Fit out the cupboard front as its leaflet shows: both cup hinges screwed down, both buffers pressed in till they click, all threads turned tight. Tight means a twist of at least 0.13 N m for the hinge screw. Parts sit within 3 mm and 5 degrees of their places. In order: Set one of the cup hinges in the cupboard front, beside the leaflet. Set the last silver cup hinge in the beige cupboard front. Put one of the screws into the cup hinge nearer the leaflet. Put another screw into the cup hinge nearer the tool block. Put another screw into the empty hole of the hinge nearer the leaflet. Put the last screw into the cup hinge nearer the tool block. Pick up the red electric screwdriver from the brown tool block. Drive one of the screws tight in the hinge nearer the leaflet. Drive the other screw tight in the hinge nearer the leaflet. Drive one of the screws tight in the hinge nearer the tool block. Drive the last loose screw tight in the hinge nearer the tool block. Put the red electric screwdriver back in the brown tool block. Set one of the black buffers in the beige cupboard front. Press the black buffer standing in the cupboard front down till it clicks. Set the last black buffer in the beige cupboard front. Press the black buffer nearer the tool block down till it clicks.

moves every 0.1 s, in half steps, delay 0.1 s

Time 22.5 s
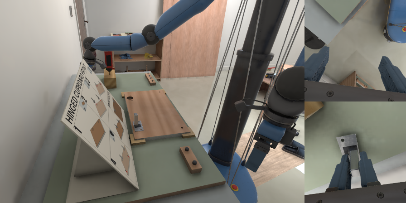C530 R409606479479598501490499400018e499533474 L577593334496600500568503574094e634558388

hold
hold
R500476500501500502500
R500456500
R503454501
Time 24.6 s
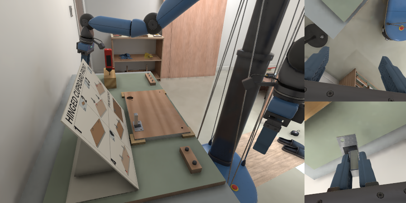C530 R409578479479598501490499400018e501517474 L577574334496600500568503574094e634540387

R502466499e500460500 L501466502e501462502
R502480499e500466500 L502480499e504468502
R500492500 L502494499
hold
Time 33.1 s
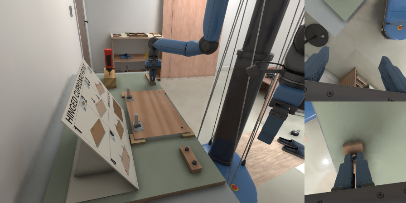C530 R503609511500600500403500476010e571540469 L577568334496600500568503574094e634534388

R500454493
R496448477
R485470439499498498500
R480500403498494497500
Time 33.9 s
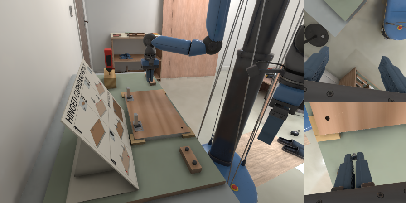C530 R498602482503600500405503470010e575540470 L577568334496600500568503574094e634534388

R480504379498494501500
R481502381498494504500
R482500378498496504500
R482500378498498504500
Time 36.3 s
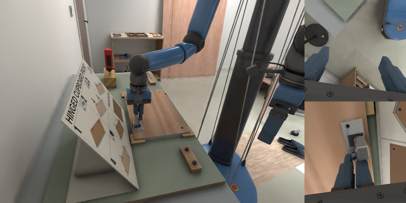C530 R488607399499600500403499476010e547536452 L577568334496600500568503574094e634534388

R500508500
R500506500
hold
hold
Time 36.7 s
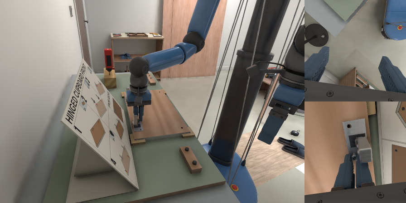C530 R488609399499600500403499476010e547536452 L577568334495600500568503574094e634534388

R500500500500500500511
hold
hold
hold
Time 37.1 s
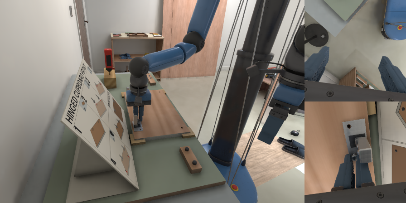C530 R488609399499600500403499476010e547536452 L577568334496600500568503574094e634534388

hold
hold
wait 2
R499476503
R500452512
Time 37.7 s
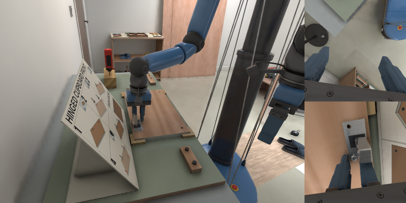C530 R488608399499600500403499476021e548536452 L577568334496600500568503574094e634534388

R500448539500496500500
R501456573498492501503
R507476603499490503500
R511496621499490503500
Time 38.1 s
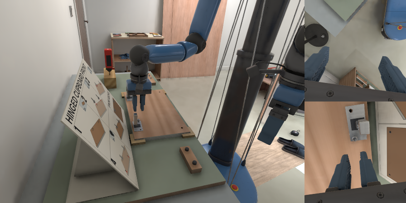C530 R488598410498600498404498472021e555539461 L577568334496600500568503574094e634534388

R512504627501492502500
R514504626503492501500
R514504626
R514504626503500498500
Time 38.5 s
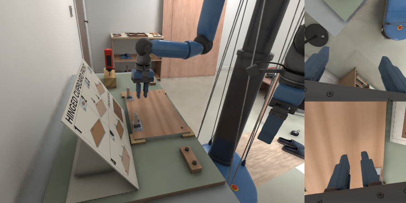C530 R491598438498600498406497466024e568541470 L577568334495600500568503574094e634534388

R515504628502502496500
R515504628502504496500
R515502628503506498500
R518502629503508498500
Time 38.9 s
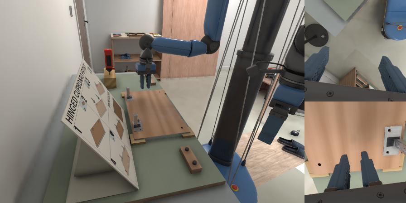C530 R494599466500600499405499468024e574540470 L577568334495600500568503574094e634534388

R517502627502508499500
R515500628502508499500
R515500628501508497500
R514500626501506497503
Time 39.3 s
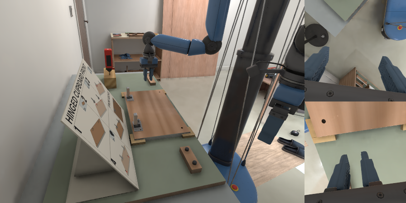C530 R497599494500600499403500474024e572540469 L577568334495600500568503574094e634534388

R515498624
R515498612503500501500
R511514577504500502500
R506530541
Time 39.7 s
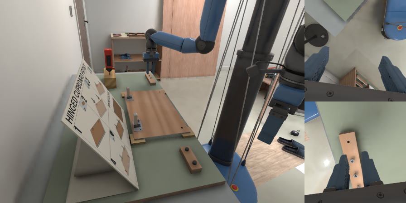C530 R500599519500600499403500476027e565540473 L577568334495600500568503574094e634534388

R502522515
R499506503
hold
hold
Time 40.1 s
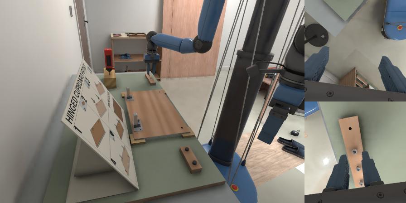C530 R501603522500600500403500476027e564540474 L577568334495600500568503574094e634534388

R501516502500500500495
R501530502500500500493
R501530502
R500524500
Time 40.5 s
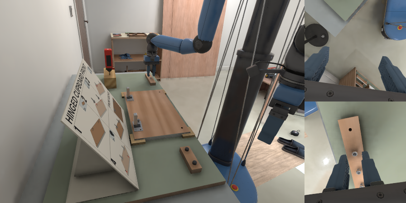C530 R501607522500600500403500476027e564540474 L577568334495600500568503574094e634534388

R500512500
R500502500
hold
R502500499500500500480
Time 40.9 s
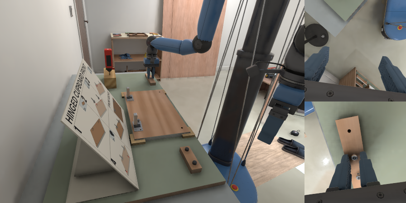C530 R501610522500600500403500476020e564540474 L577568334496600500568503574094e634534388

hold
hold
hold
hold
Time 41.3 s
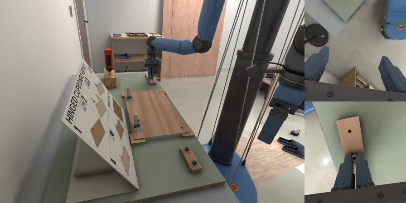C530 R501610522500600500403500476010e564540474 L577568334495600500568503574094e634534388

hold
R500488500
R500472500
R498454497
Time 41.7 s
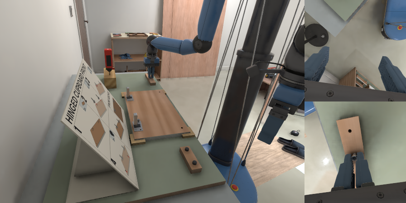C530 R501607522500600500403500476010e564540474 L577568334496600500568503574094e634534388

R492446486
R475462450500498500500
R457486416
R450500399500498500500
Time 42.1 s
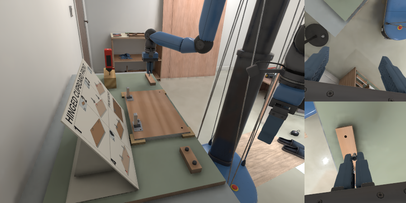C530 R496599512500600501403500475010e565540472 L577568334495600500568503574094e634534388

R447504394501496502500
R447506394
R448506396
R448506396
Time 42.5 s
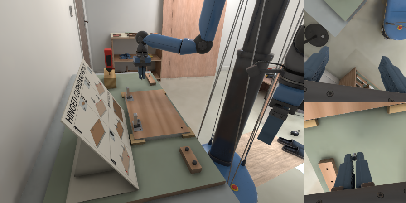C530 R484600488500600502404500473010e563540472 L577568334496600500568503574094e634534388

R446506397497502502500
R451510401497504499500
R460514412
R475524438497502499500
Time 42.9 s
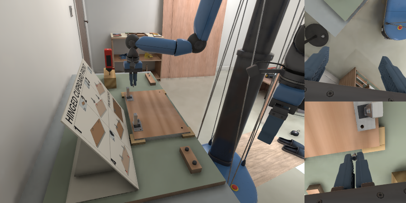C530 R474602467500600501403501475010e554539470 L577568334496600500568503574094e634534388

R490532467498502501500
R499522487
L501498502
hold
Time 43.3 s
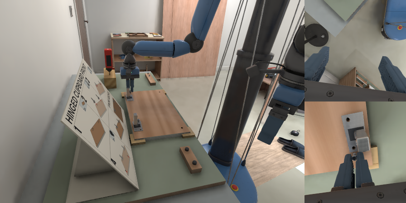C530 R473606462500600500403500476010e552539469 L577568334496600500568503574094e634534388

hold
R501500495
R502500487
R502502487
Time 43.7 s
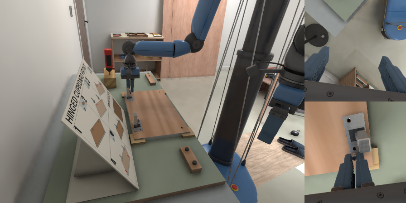C530 R473606461500600500403500476010e552539469 L577568334496600500568503574094e634534388

R502502492
R501504497
R500506500
R500506500
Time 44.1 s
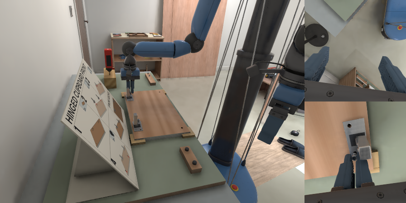C530 R473608460500600500403500476010e552539469 L577568334495600500568503574094e634534388

R500506500
R500506500
R500506500
hold
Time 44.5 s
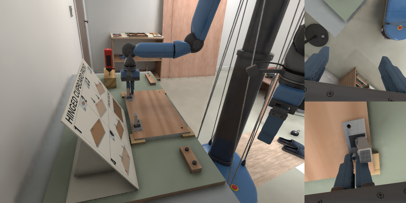C530 R473609460500600500403500476010e552539469 L577568334495600500568503574094e634534388

hold
hold
R500502500500500500511
hold
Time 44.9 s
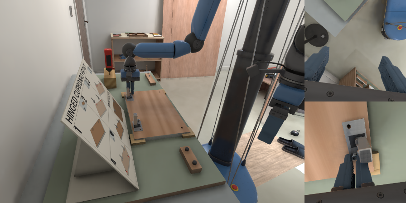C530 R473609460500600500403500476010e552539469 L577568334495600500568503574094e634534388

hold
hold
hold
hold
hold
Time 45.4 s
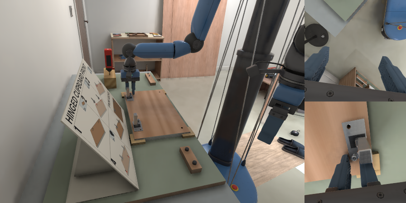C530 R473609460500600500403500476021e552539469 L577568334496600500568503574094e634534388

hold
R501476502
R501454509500502500500
R507448535500514500500
R517454564500530500503
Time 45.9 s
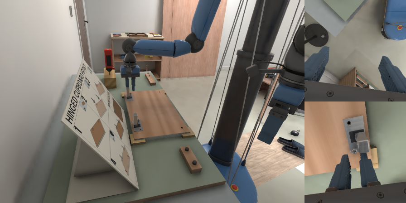C530 R474601463500600500402500480021e554539469 L577568334496600500568503574094e634534388

R529472589500550500500
R540490607500564500500
R545500613500570500500
R545500613501574502500
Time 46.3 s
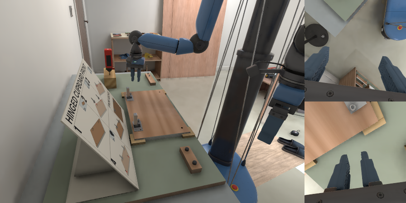C530 R482598485499600500403500525024e561540472 L577568334495600500568503574094e634534388

R545500613501576502500
R546500614502576499500
R545502615501576497500
R544502614502574499503
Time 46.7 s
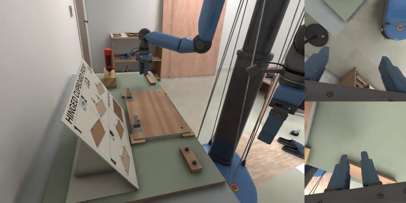C530 R492597511499600500433500575024e563540473 L577568334495600500568503574094e634534388

R543504609502572499500
R539508598501564497500
R524522565501542497500
R511532531502520499500
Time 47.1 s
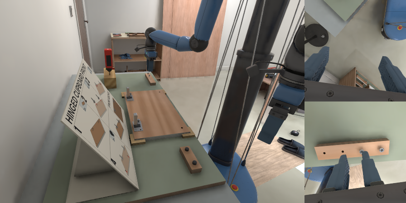C530 R500600531500600499473501596027e560540478 L577568335495600500568503574094e634534388

R504524511
hold
hold
hold
